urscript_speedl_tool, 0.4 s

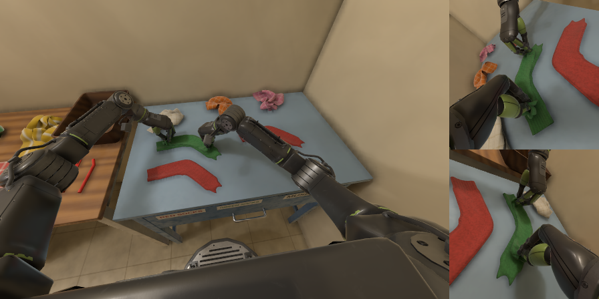R -70 518 425, -1 100 -1, -80 -1 60, 0, tips 13 50 122, 21 46 124, 2 53 127, -13 47 121, -27 49 109. L -254 521 461, -1 100 -2, -97 -1 -25, 0, tips 14 -40 125, 22 -51 126, 3 -50 125, -12 -47 122, -28 -48 110. Base. Head -8 52. Camera 1375, 0 79 61, 100 0 0

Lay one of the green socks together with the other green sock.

speedl(in_tool([0.007, -0.010, 0.018, 0.00, 0.00, 0.00]), a=5) # right
rq_move(255) # right
set_thumb([0.000, 0.000, 0.000]) # right
set_index([0.000, 0.000, 0.000]) # right
set_middle([0.000, 0.000, 0.000]) # right
set_ring([0.000, 0.000, 0.000]) # right
set_little([0.000, 0.000, 0.000]) # right
speedl(in_tool([0.013, 0.004, 0.018, 0.02, 0.01, 0.00]), a=5) # left
rq_move(255) # left
set_thumb([0.000, 0.000, 0.000]) # left
set_index([0.000, 0.000, 0.000]) # left
set_middle([0.000, 0.000, 0.000]) # left
set_ring([0.000, 0.000, 0.000]) # left
set_little([0.000, 0.000, 0.000]) # left
set_base([0.000, 0.000, 0.000])
set_head([0.00, 0.00])
